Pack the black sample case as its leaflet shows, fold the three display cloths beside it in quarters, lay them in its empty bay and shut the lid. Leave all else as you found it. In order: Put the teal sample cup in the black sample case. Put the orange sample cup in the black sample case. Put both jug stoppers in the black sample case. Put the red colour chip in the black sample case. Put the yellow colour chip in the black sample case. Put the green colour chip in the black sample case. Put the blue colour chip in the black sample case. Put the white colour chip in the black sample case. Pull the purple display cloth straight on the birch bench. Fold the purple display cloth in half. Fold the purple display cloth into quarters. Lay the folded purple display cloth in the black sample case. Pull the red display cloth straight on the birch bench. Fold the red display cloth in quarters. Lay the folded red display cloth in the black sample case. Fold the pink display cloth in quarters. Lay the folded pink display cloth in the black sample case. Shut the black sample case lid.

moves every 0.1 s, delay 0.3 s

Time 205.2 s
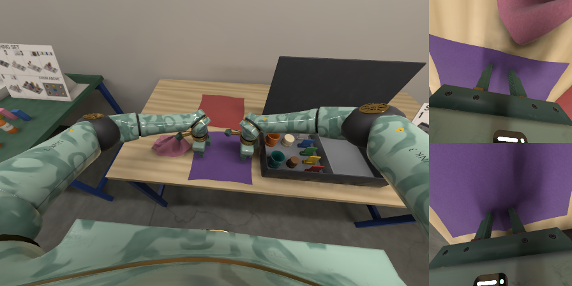C555 R535652336500600500512500599035e583557299 L487652341500600500512500599035e428571307 E505555

hold
R500503500500500499497 L499502500500500500497
hold
R500502499500500500497 L499503500500500500497
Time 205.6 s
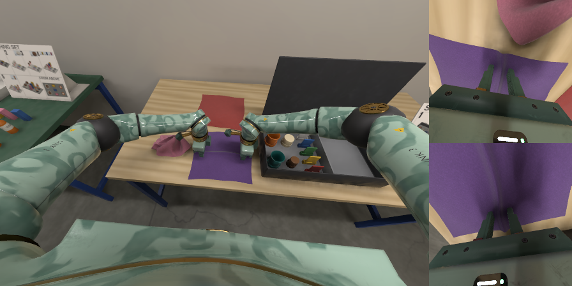C555 R535652336499600500512500599029e583557299 L487652341500600500512500599029e428571307 E505555

hold
R501503500500500500497 L499503500500500500497
hold
R500503500500500500497 L499503500500500500497
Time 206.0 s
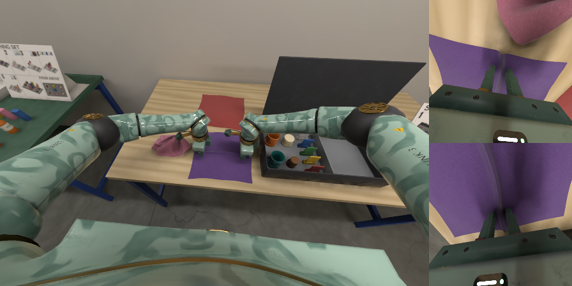C555 R535651336500600500512500599024e582557299 L487652341500600500512500599024e428571307 E505555

hold
R501502500500500500497 L499503500500500501497
hold
R501503500500500500497 L499502499500500500497
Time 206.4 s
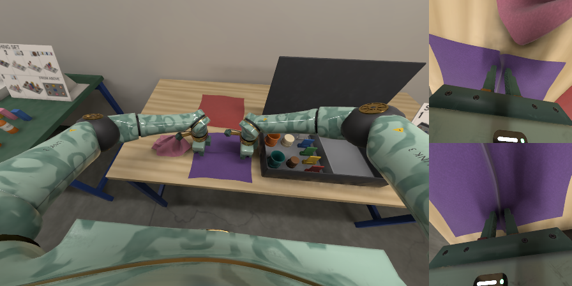C555 R535652336500600500512500599019e582557299 L487652341501600500512500599019e427571307 E505555

hold
R500503499500500499497 L500503500500500500497
hold
R501503500500500500497 L499503500500500500497
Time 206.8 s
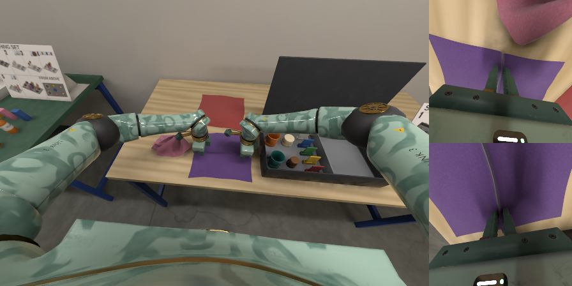C555 R535652336499600500512500599013e583557299 L487652341500600500512500599013e427571307 E505555

hold
R501502500500500500497 L499503500500500500497
hold
R500503500
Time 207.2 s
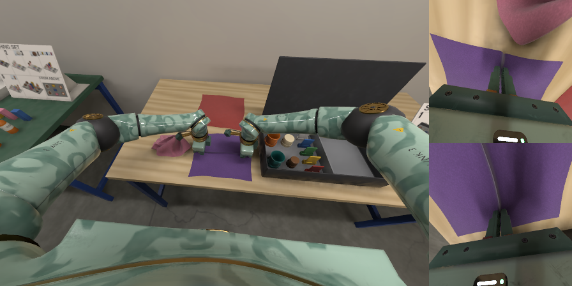C555 R535652336500600500512500599005e583557299 L487652341500600500512500599006e428571307 E505555

hold
hold
R501503500500500500507
hold
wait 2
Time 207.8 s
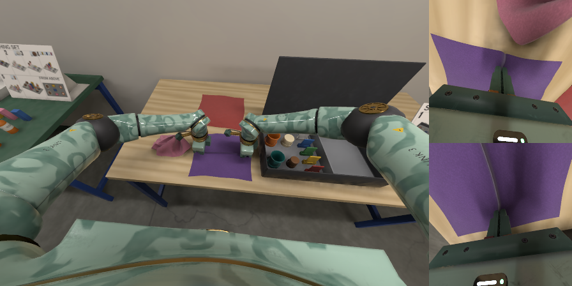C555 R535652336500600500512500599002e583557299 L487652341500600500512500599002e427571307 E505555

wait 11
R501501500500500500492 L499501500500500501497
R501500500 L500500500
R500497501 L500497501500500500500
R500494501 L500494502
R500490502 L500490502
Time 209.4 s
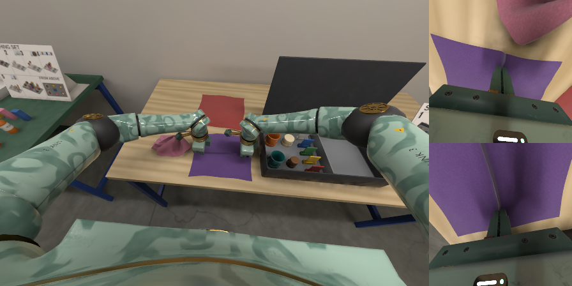C555 R535651336499600500512500599002e583557299 L487652341500600500512500599002e428571307 E505555

R501488503 L500487503
R501486505 L501485504
R501485506 L501484505
R501483507 L501483507
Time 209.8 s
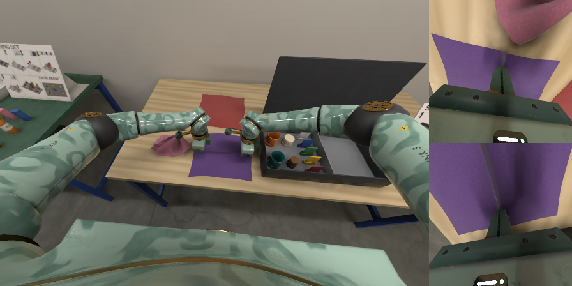C555 R535648337499600500512500599002e584555299 L487649341500600500512500599002e427569307 E505555

R501482508 L501482509
R501481509 L501480511
R501479512 L501479512
R501479512 L502479513
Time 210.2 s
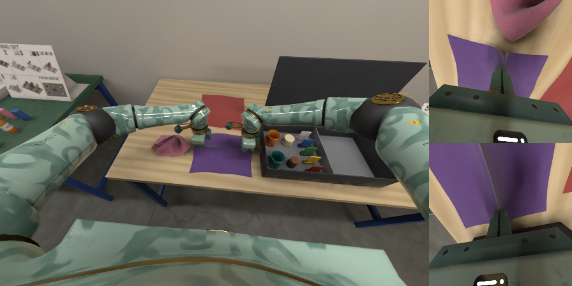C555 R535642340499600500511500599002e584550300 L487642344500600500512500599002e427565309 E505555

R502479513500500499500 L502479514
R502479513 L502478515
R501478514 L501479514
R501480512 L501480513
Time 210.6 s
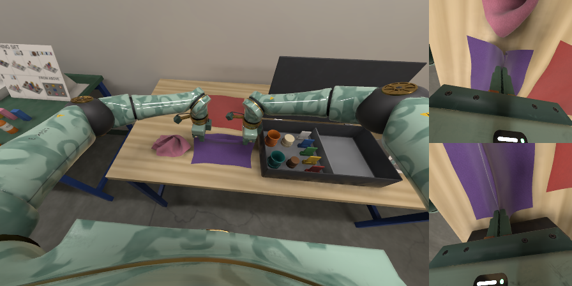C555 R536633345500600500512500599002e583545301 L488633350500600500512500599002e429560311 E505555

R501482511 L501482512
R501485509 L501485510
R501488507 L501488508
R500492504 L501492505
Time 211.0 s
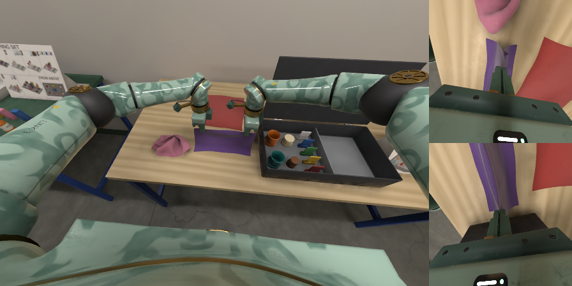C555 R537624350500600500511500599002e582541302 L488624356500600500512500599002e432554313 E505555

R500495502 L501494503
R500497501
hold
hold
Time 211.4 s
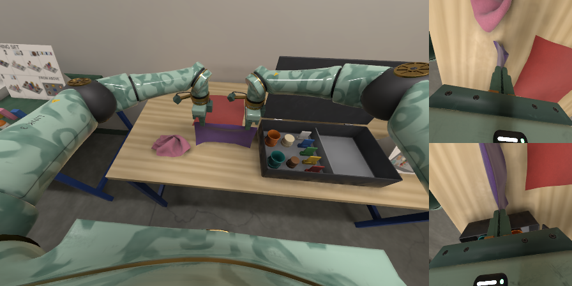C555 R537620353500600500511500599002e581539302 L489620359500600500512500599002e433552314 E505555

hold
hold
hold
hold
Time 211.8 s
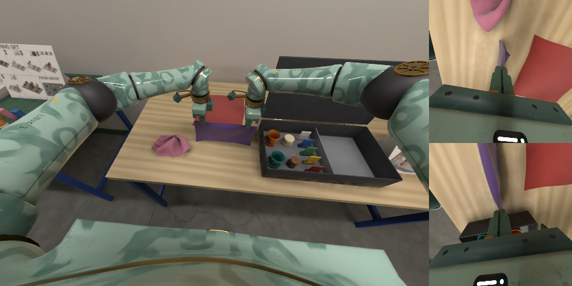C555 R537619353500600500511500599002e581539302 L489619359500600500512500599002e433552314 E505555

hold
R500500498 L499500498
R500501496 L499501496
R499501494 L499502494501499500500
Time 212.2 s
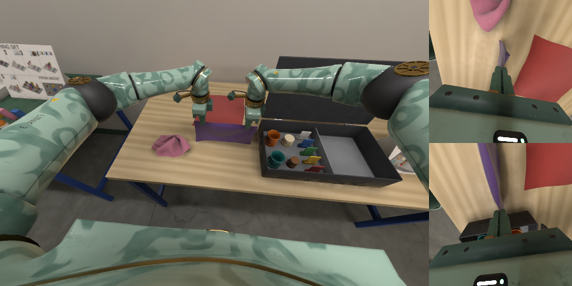C555 R537619353500600500511500599002e581539302 L489619359500600500512500599002e433552314 E505555

R499502492501500500500 L500502491
R499504489502501500500 L499504489501500500500
R499506487 L499506487502500500500
R498507485502500500500 L499508485502500500500
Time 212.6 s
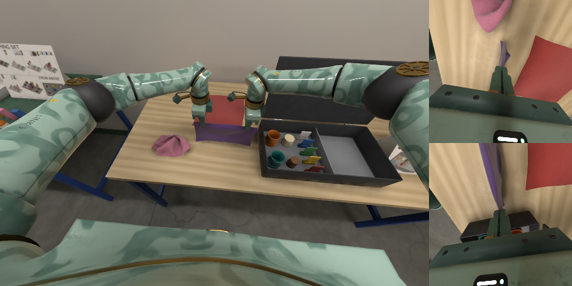C555 R537620352500600500511500599002e582539302 L488620357500600501511499599002e431553313 E505555

R498509484 L498509484502500500500
R499510484502500500500 L498510484
R498511485502500500500 L498511484502500499500
R498512485502500500500 L498512485502500499500
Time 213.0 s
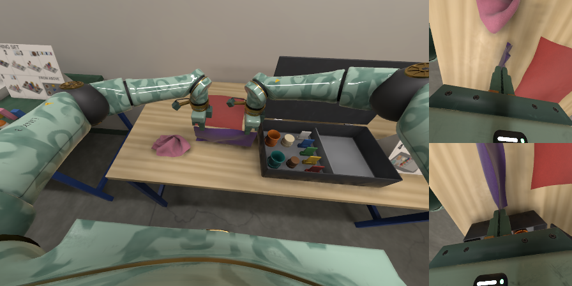C555 R536623346500600504512496599002e586539300 L488623352500600504511496599002e426555312 E505555

R498512485502500500500 L498512485502500500500
R499512486502500500500 L499513486502500500500
R499512486502500500500 L499513486502500500500
R498512486502500500500 L499512486502500500500
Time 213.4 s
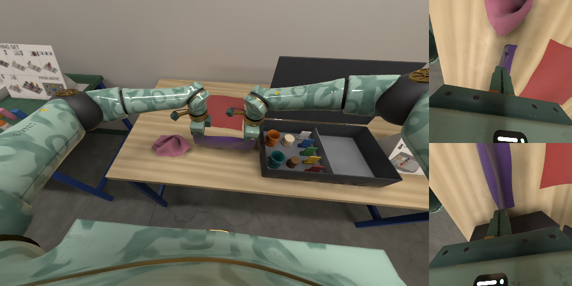C555 R535628340501600506512493599002e588542299 L487628345501600507511493599002e422558310 E505555

R498512486503500500500 L498512485503500500500
R498512485 L498512486503500499500
R498512485502500499500 L499512486502500499500
R498513486502500499500 L498512486502500500500
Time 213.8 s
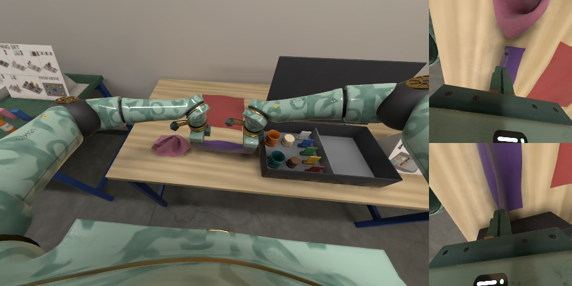C555 R534633334501600510512490599002e590544299 L487634340501599510511490599002e420562308 E505555

R498513486503500500500 L498512485502500500500
R499512485 L499512485502500500500
R499512485502500500500 L499512486502501500500
R498511486502500500500 L498512486502501500500
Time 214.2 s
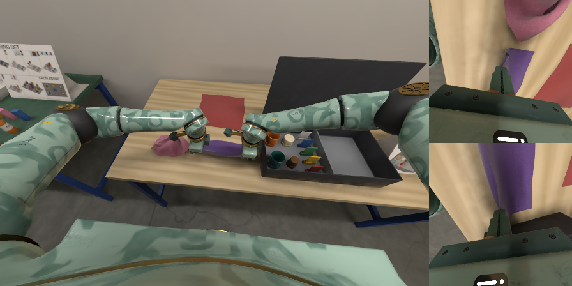C555 R534639328502599513512487598002e590547298 L486639334501599514511486598002e417566306 E505555

R498511486503500500500 L498511486502500499500
R498510486 L498510486502500499500
R498508486502500499500 L499509486502500500500
R499506488502500499500 L499507487502500500500
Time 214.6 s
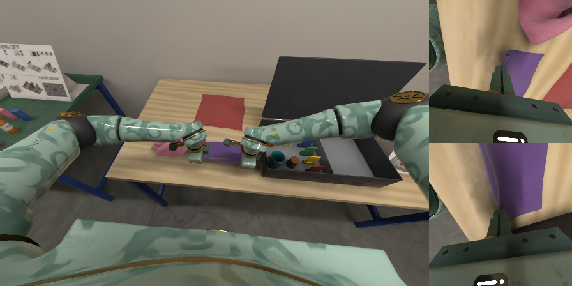C555 R533644322501599516512483598002e590551297 L485645328502599517512483598002e416570304 E505555

R499505489 L499505489502500500500
R499504491501500500500 L499503491
R499503493 L499502493501500500500
R500501495501500500500 L500501495
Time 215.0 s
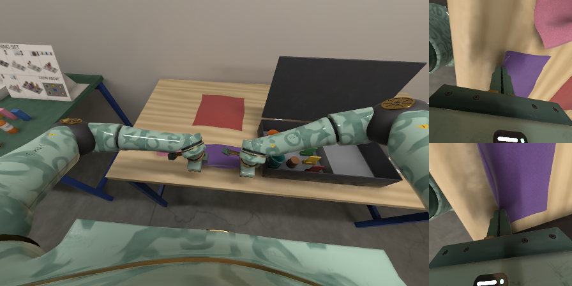C555 R532648317502598519512480597002e590553297 L484648322502598520511480597002e415572302 E505555

R500500496 L500501496
hold
hold
hold
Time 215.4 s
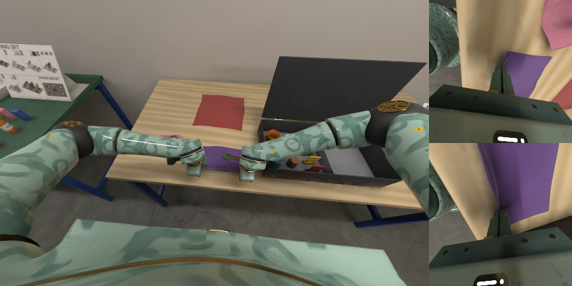C555 R532649314502598521512479597002e590554297 L484649319502598521511479597002e414573302 E505555

R500500500500500500523 L499499500500500500523
R500499499
R500499498 L500498498
R500498497 L500498497
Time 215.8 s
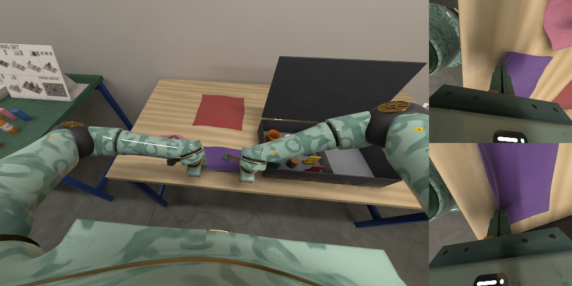C555 R532649314502598521512479597004e590554297 L484649319502598521511479597016e414573302 E505555

R500497495 L499497495
R499495493500499500500 L499495494
R499494492 L499493492e498494502
R499492491 L499491490
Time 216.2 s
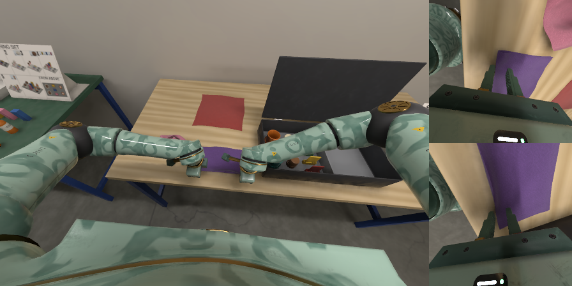C555 R532648312502598521512479597025e590554297 L484648318502598521511479597025e414573302 E505555

R499487491499500500500 L499487490499500500500
R499482491497500500500 L499483491498500500500
R499477494496501500500 L499477494496500500500
R499473497496502501500 L498472496495501501500
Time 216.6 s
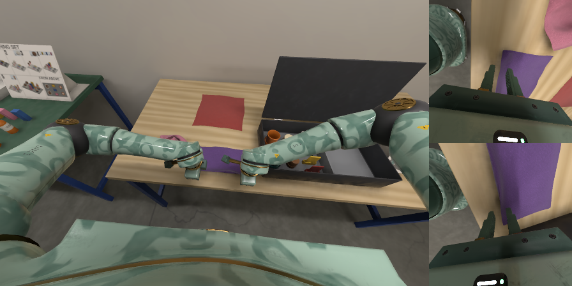C555 R532645309502598520511480597025e591552297 L483645314502598520511479597025e412570302 E505555

R499473500495505501500 L495471499495504502500
R499476503495508501500 L492473501495508502500
R498481507496512501500 L487475504496512501500
R497484510497515501500 L484476507497516501500
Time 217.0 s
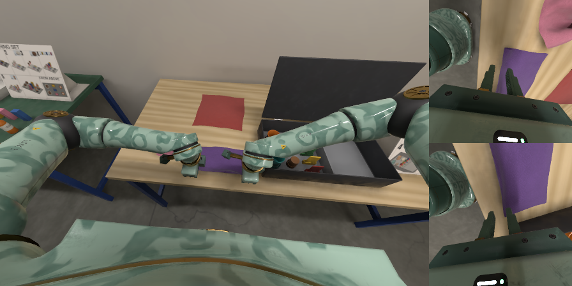C555 R531634307501599514515486598025e593545297 L482634313502599514514486598025e410564304 E505555

R497486511497517501500 L482478507497517502500
R497486512497518501500 L482479507497517502500
R497486512498518501500 L481479508497518501500
R497487512498518501500 L481478508497518501500
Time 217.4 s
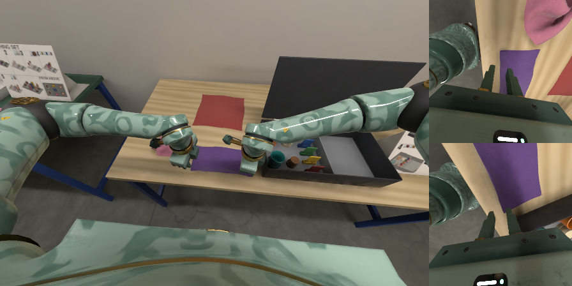C555 R530627311502600508535491593025e594542297 L476623315502600509535491593025e404555304 E505555

R497487512498518502500 L481478507497518502500
R497487512498518502500 L481479508498518502500
R497487512497518501500 L481480508498517502500
R495488511498518501500 L482481507498517502500e490479494
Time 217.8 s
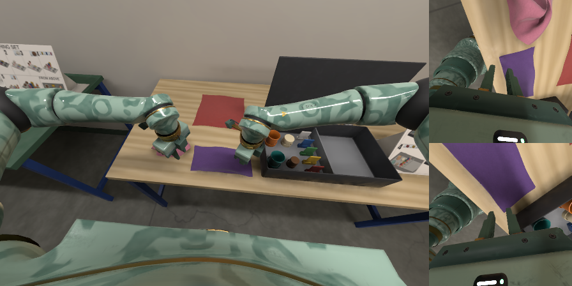C555 R529621317501600504559496580025e594541297 L468614319502600504559495580025e397546301 E505555

R494491510499518501500 L482483507499517502500
R494494508499518501500 L483485507501517502500
R493497506499518500500 L484488507503517502500
R492498505500518500500 L484490507504516502500
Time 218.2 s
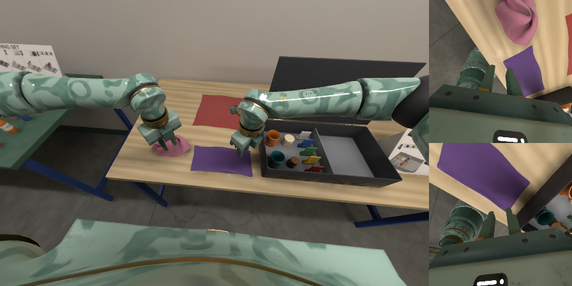C555 R527616322500600501579499561025e592541298 L460606322500600502578499562025e392538298 E505555

R492499505501518500500 L484492506504516501500
R491500505501517500500 L484492506504516501500
R491500504500517500500 L484491507504516502500
R491500504500518500500 L485491506504516502500
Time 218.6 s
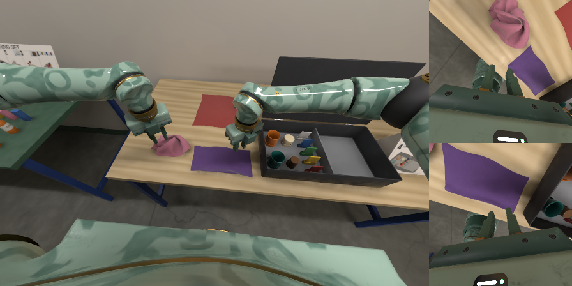C555 R524615324500600500593500538025e589543299 L453602325499600507591498541025e387534294 E505555

R492500505500518500500 L485491506504516502500
R492499505501518500500 L485492506504515501500
R492499504501516500500 L486493506503514501500
R493500502500514500500 L488494505503512501500
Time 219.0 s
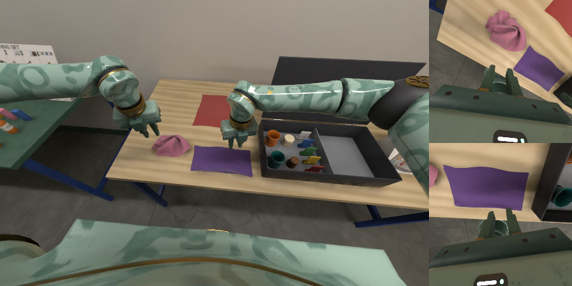C555 R520615326500600499599500512025e585545300 L446598328499599513598499517025e382532289 E505555

R496500502500510500500 L492495503502509501500
R497499502500506500500 L496497501501505501500
L498498501
L499499500501501500500
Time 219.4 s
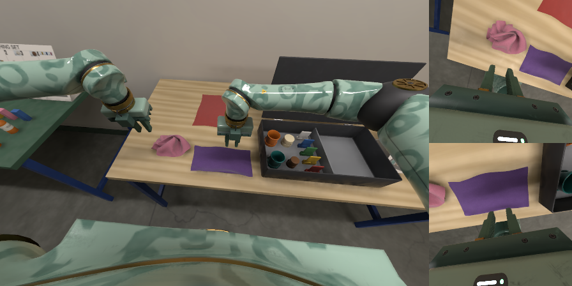C555 R517615328500600500600500491025e583546301 L441595330501599517600500499025e379531284 E505555

L500499500
L501499499500500500500
hold
L500500500
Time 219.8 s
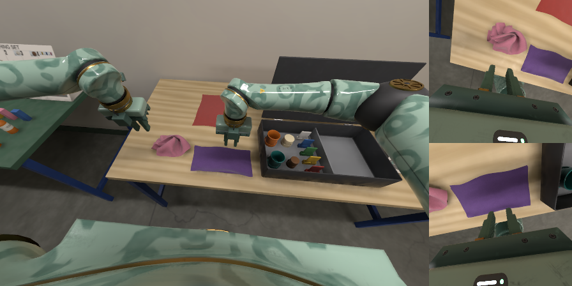C555 R517615328500600500599500489025e582546301 L440595331501598518600500497025e378531284 E505555

R500501499500500500525
R499504499
R498509500
R496514501
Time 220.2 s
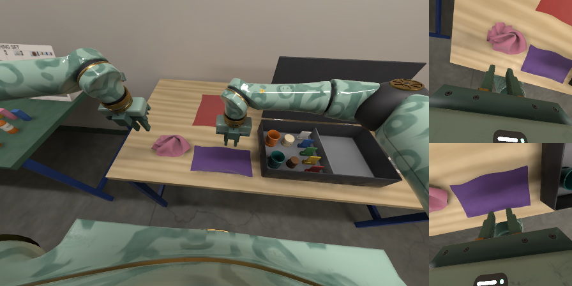C555 R517615328500600500599500489033e582546301 L440595331501598518600500497025e378531284 E505555

R495520501
R493525501501500500500
R492530501
R492532501
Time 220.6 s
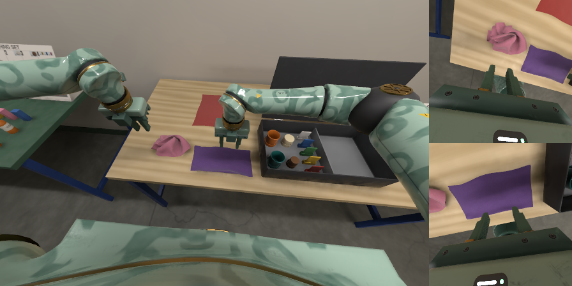C555 R515621329500600499599500489050e580550301 L440595331501598518600500497025e378531284 E505555

R492532501
R494529501
R496526500
R497523500
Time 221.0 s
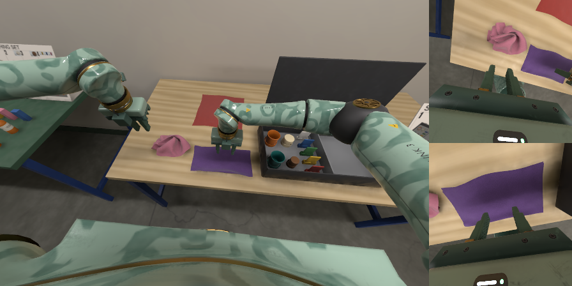C555 R512635329500600500599500488050e574559301 L440595331500598518600500497025e378531284 E505555

R498519500
R499515500
R500512500
R500509500
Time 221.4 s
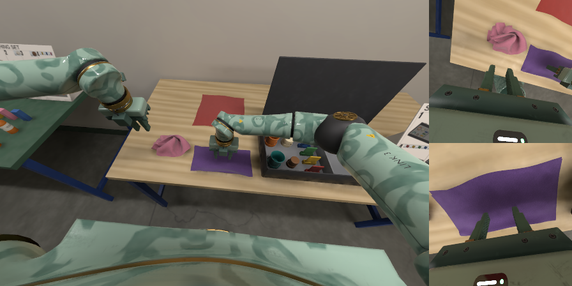C555 R510645330500600500599500488050e570565299 L440595331501598518600500497025e378531284 E505555

R500507500
R500505499500499500500
hold
R500500500
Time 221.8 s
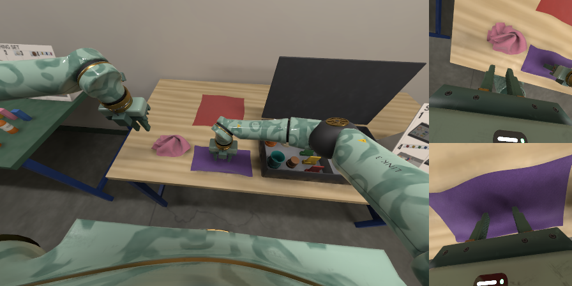C555 R510650330500600500599500488050e569568298 L440595331501598518600500497025e378531284 E505555

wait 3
R500501500
R500502500
R500503499
R500503499
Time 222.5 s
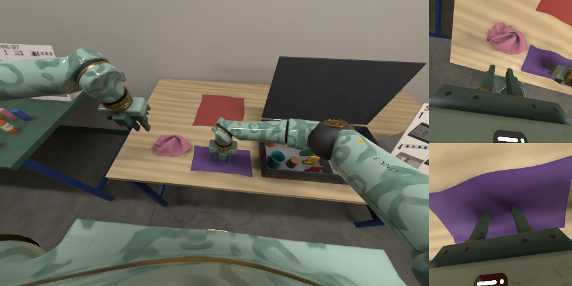C555 R510651330500600500599500489050e568568298 L440595331501598518600500497025e378531284 E505555

R500503499
hold
hold
hold
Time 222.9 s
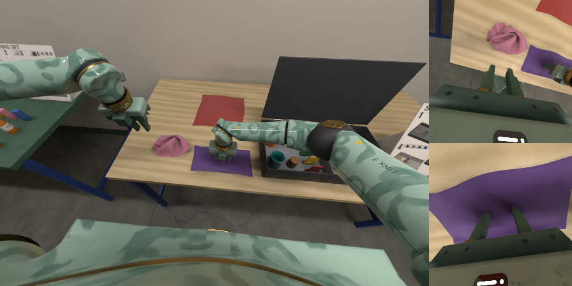C555 R510652330500600500599500489050e568569298 L440595331501598518600500497025e378531284 E505555

hold
R501503499500500500497
hold
R501503499500500499497
hold
R501503499500500500497
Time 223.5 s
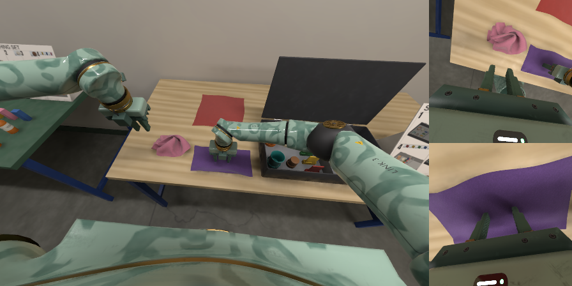C555 R510652330499600500599501489047e569569298 L440595331501598518600500497025e378531284 E505555

hold
R501503499500500500497
hold
R501503499500500499497
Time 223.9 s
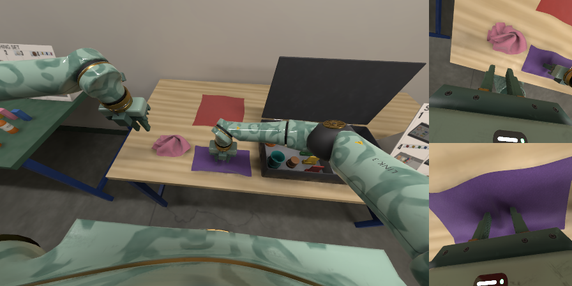C555 R510652330499600501599501489042e569569298 L440595331501598518600500497025e378531284 E505555

hold
R501502499500500500497
R501503499
R501503499499500500497
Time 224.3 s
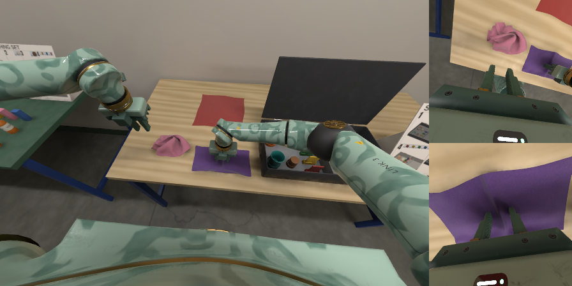C555 R510652330500600501599500489037e568569298 L440595331501598518600500497025e378531284 E505555

hold
R501503499500500499497
hold
R501503499500501500497
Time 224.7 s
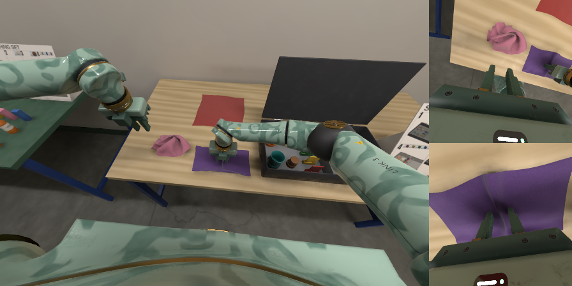C555 R510652330500600500599501489032e568569298 L440595331501598518600500497025e378531284 E505555

hold
R501503499500500500497
hold
R501503499500500499497
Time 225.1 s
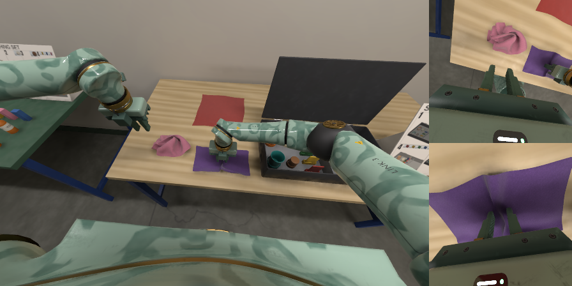C555 R510652330500600501599500489027e569569298 L440595331501598518600500497025e378531284 E505555

hold
R501503500499500500497
hold
R501503499500500500497
